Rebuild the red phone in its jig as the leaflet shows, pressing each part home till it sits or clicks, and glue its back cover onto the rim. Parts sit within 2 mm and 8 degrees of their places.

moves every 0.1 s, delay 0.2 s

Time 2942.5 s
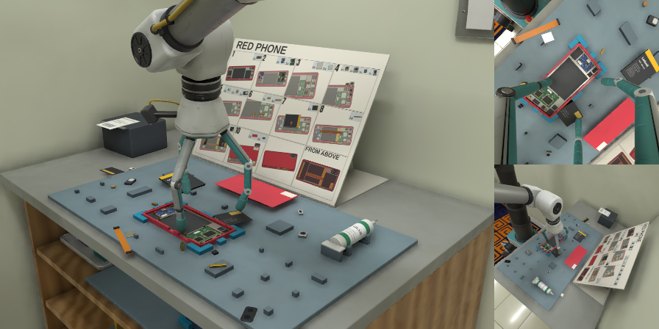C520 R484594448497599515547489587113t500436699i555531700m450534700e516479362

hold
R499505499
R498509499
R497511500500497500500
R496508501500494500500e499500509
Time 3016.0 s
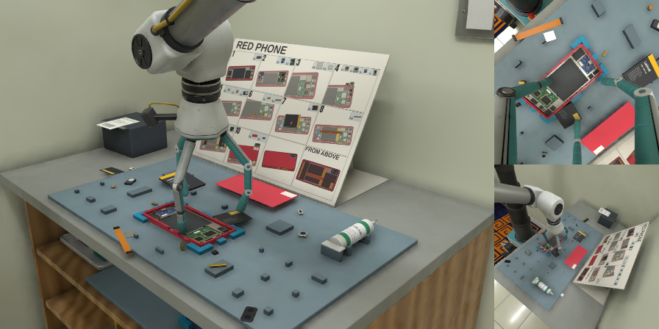C520 R484595449496599514543489590114t500436700i555531700m447534700e516478364

Rt500498499m498499499
Rm496501499
hold
hold
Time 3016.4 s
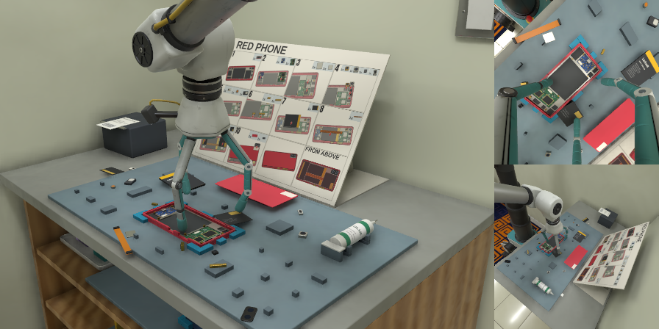C520 R484594448496599515547489588112t500437700i555531700m448531700e516478362

R498505500m499500500
R498509500
R497511501500497500500
R496508501500494500500
R496507501
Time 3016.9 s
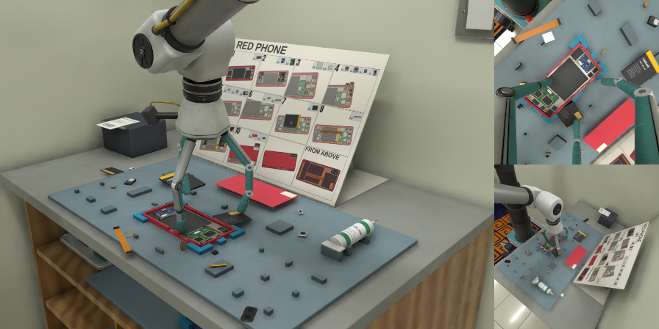C520 R484595448496599515547489588114t500436699i555531700m445532700e516479363

R497507501500496501500
Rm503502501
Rm504503501
hold
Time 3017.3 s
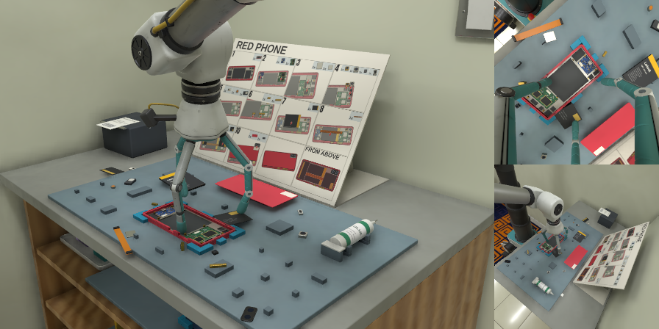C520 R483596449496599514542489590116t500436699i555531700m442530699e516479364

Rt500501501m505503501
hold
Rm505502502
hold
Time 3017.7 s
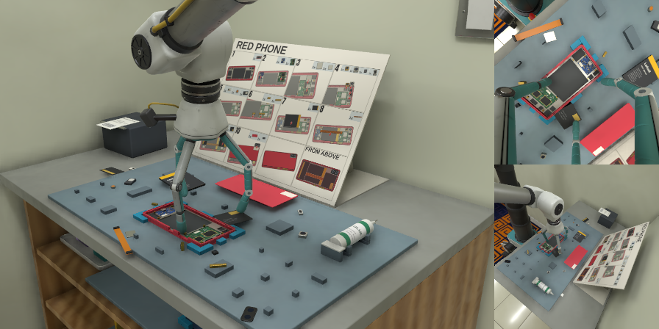C520 R483595449496599514542489590116t500435699i555531700m443532699e516479364

hold
hold
hold
Rt500502500m504501501
hold
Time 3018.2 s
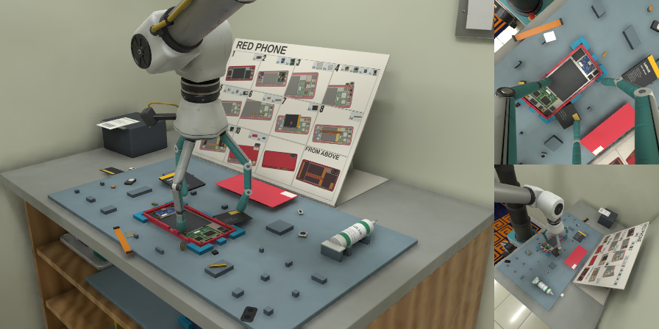C520 R483595449496599514542489590116t500435700i555531700m444533699e516479364

Rt500503500m504500501
hold
Rt500503501
R499507499m504499502
R500502498501502501500e501497499
R501497497501505501500m504498502
R500496497501505501500m503498501
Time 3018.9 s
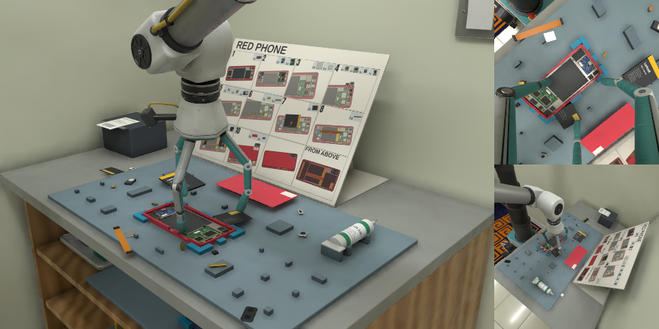C520 R483595449496599514542489590116t500435700i555531700m445533700e516479364

Rm500497500
Rt500499499m499498499
Rt500498500m497500499
Rt500498500m497501499
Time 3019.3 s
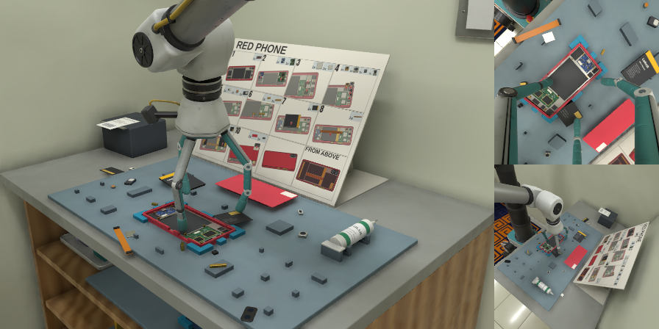C520 R484594448496599515546489588111t500438700i555531700m448531701e517477363

Rt500499500
R499503499
R499508499
R498510500500499500500
R496509501500496500500
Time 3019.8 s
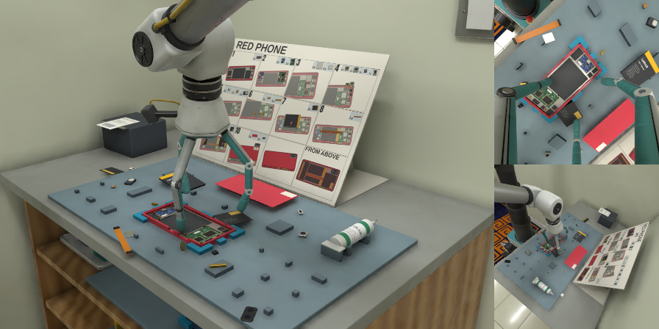C520 R484594448496599515546489588115t500436700i555531700m445532700e517477363

R496508501500494500500
hold
R497507500500497501500
R498507500m504503501
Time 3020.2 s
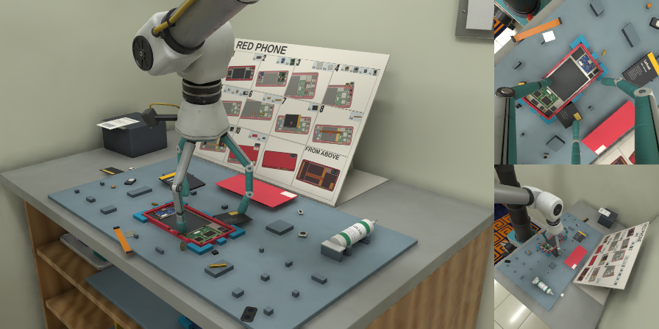C520 R483595448496599514544489589116t500436699i555531700m443531699e516478364

hold
Rm505504501
Rm506504501
Rm506505502
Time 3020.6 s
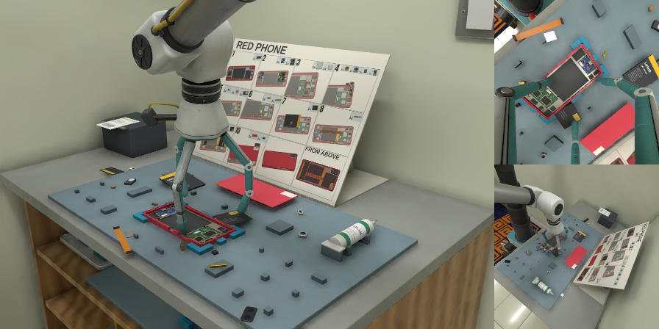C520 R483595449496599513542489590116t500436699i555531700m441530699e516478365

Rm507505502
hold
Rm508505502
Rm508505502
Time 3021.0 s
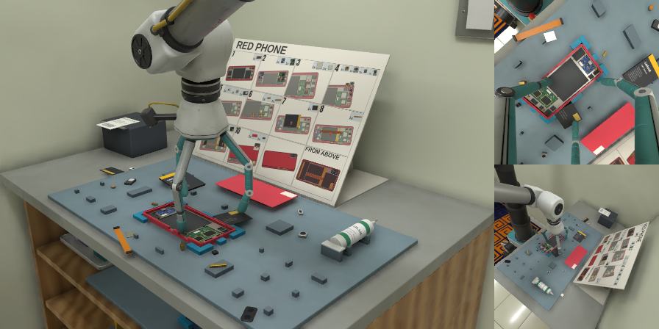C520 R483595449496599513542489590116t500436699i555531700m442530699e516478365

Rt500501501
hold
hold
Rm506502501
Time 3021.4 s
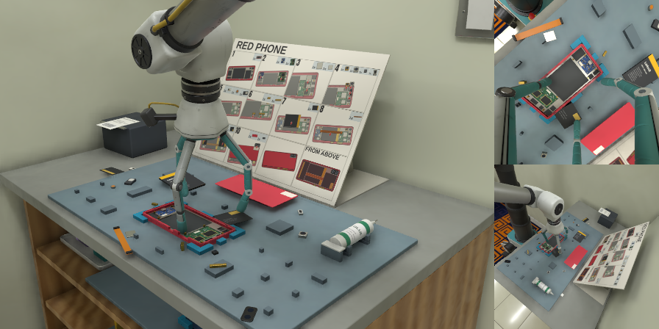C520 R483595449496599513542489590116t500435700i555531700m445534700e516478365

R498508499m505501501
Rt500502500m505500501
R498505498501501501500m504499501
R500499497501504501500
R500496497501505501500m503497500
Rt500502500m501496500
Rt500499500m498496500
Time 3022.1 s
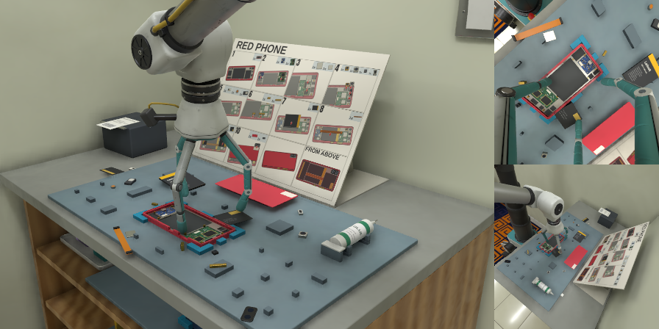C520 R483595448496599514544489589115t500436700i555531700m448536700e516478364

Rm496499500
hold
R499500500m497501499
hold
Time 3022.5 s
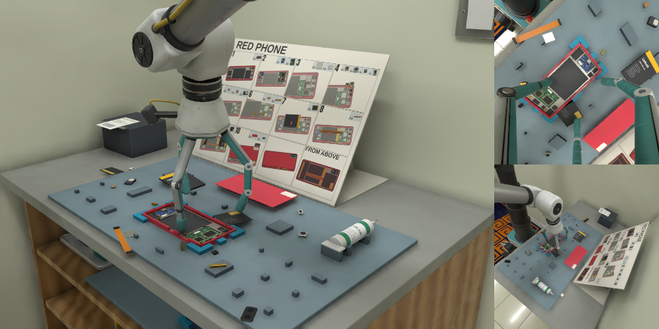C520 R484594448496599515546489588113t500436700i555531700m447532700e516478363

R499505500
R498509500
R497510500500497500500
R496508501500494500500
R496507501
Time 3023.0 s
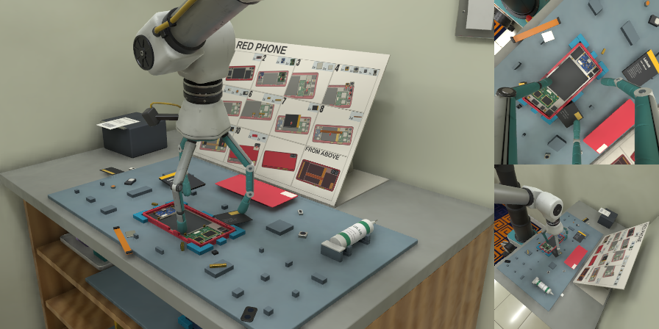C520 R484595448496599515546489588115t500436700i555531700m444532699e516478363

hold
Rm504501501
Rm504501502
R498507499501499501500m505501502
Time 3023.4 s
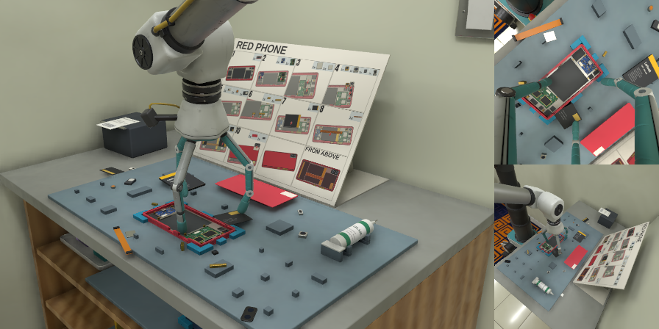C520 R483596449496599514542490590117t500436699i555531700m442531698e516478364

hold
Rm505501502
Rt500501500m506501502
hold
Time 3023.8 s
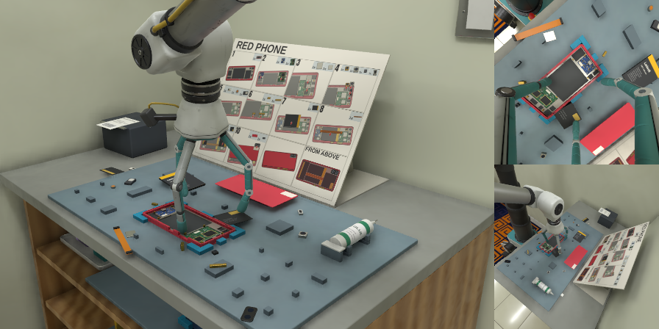C520 R483595449496599514542489590117t500435699i555531700m442532699e516478364

hold
Rm506500501
Rm506500501
Rt500502501
hold
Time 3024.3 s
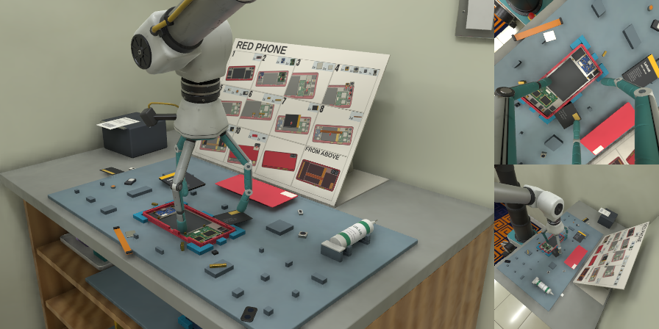C520 R483595449496599514542489590116t500435699i555531700m444533699e516478364

hold
Rm505499501
hold
R498507499m505498501
R499502498501502501500t500503501
R500497497501505501500
R500496497
R499496498501503501500m502497501
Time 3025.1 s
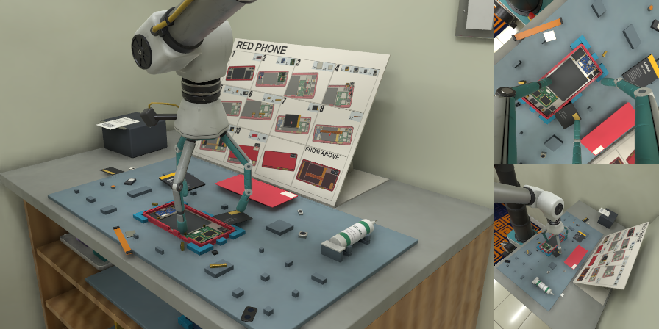C520 R483595449496599514542489590115t500435700i555531700m445534699e516478364

Rt500498499m498499500
Rm496500499
Rm496501499
hold
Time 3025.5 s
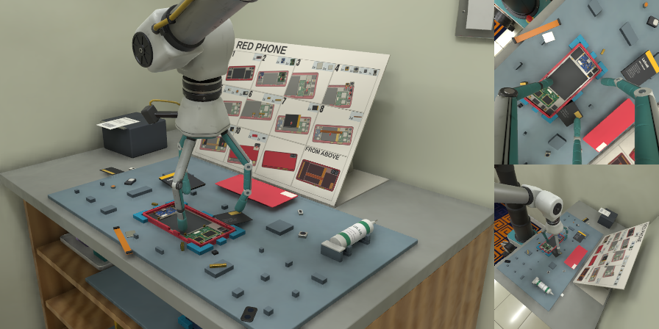C520 R484594448496599515546489588111t500438700i555531700m449531701e516478362

R498503499
R498508499e499502505
R497511499500498500500e499502507
R496509501500495500500
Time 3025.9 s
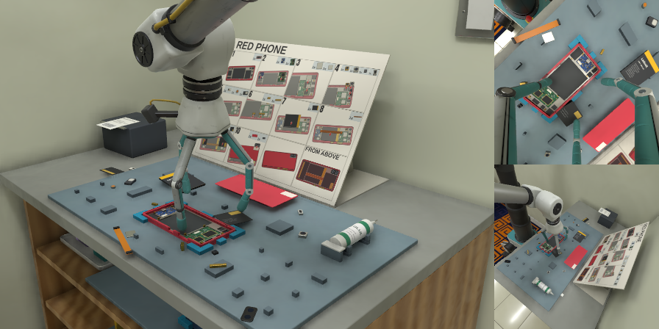C520 R484594448496599515547489588114t500436699i555531700m445532700e516478362

R496507501500494500500
hold
R498507500500498501500m502502501
hold
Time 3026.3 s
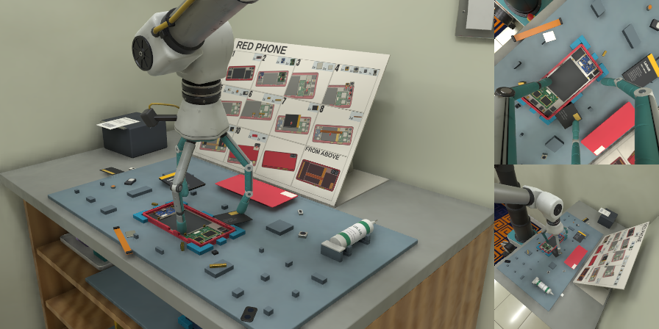C520 R483595449496599514543489590116t500435699i555531700m442530699e516478364

Rm503503501
Rt500501501m504503501
Rm504504501
hold
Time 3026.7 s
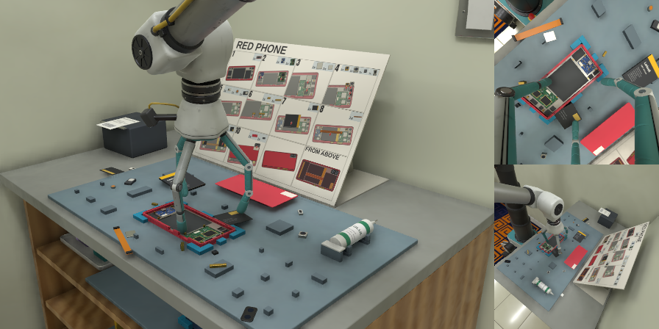C520 R483595449496599514542489590116t500435699i555531700m442530699e516478365

Rm505504502
Rm505504502
Rm505505502
Rm506505502
hold
